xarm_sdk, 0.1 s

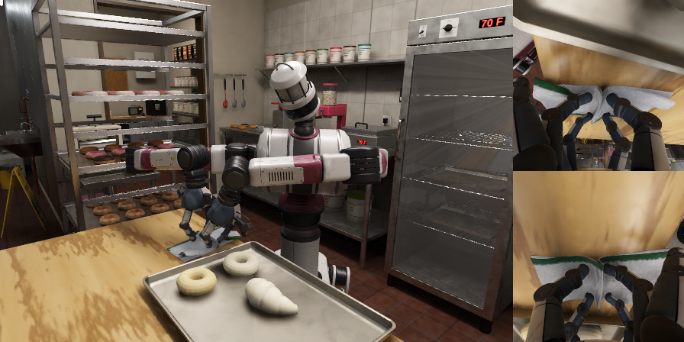R 421 -305 918, 6 5 -100, -84 55 -3, 19, tips 0 -23 143, 23 98 133, 0 13 144, -23 96 135. L 462 -246 917, -19 -32 -93, 83 -56 2, 20, tips 0 21 143, 23 -98 133, 0 -17 144, -23 -98 133. Camera 1336 -10 1350, -96 -13 -24, -13 99 0
right.set_servo_cartesian([421.1, -304.5, 917.6, -178.5, 4.3, -123.1])
right.set_gripper_position(127)
right.move_thumb(0.0, -23.3, 143.5)
right.move_index(23.0, 98.2, 133.1)
right.move_middle(0.0, 13.3, 143.5)
right.move_ring(-23.0, 96.0, 134.9)
left.set_servo_cartesian([462.0, -245.6, 917.2, 178.8, 22.2, 55.7])
left.set_gripper_position(136)
left.move_thumb(0.0, 21.3, 143.5)
left.move_index(23.0, -98.2, 132.8)
left.move_middle(0.0, -16.6, 143.9)
left.move_ring(-23.0, -98.0, 133.2)

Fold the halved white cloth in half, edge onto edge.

right.set_servo_cartesian([420.8, -304.5, 914.4, -178.9, 4.2, -123.1])
right.set_gripper_position(0)
right.move_thumb(0.0, -16.8, 142.0)
right.move_index(23.0, 91.1, 138.2)
right.move_middle(0.0, 7.5, 142.0)
right.move_ring(-23.0, 91.2, 138.7)
left.set_servo_cartesian([461.6, -245.4, 914.7, 178.9, 22.0, 55.8])
left.set_gripper_position(56)
left.move_thumb(0.0, 15.0, 142.0)
left.move_index(23.0, -92.3, 137.7)
left.move_middle(0.0, -9.9, 142.4)
left.move_ring(-23.0, -90.4, 138.8)
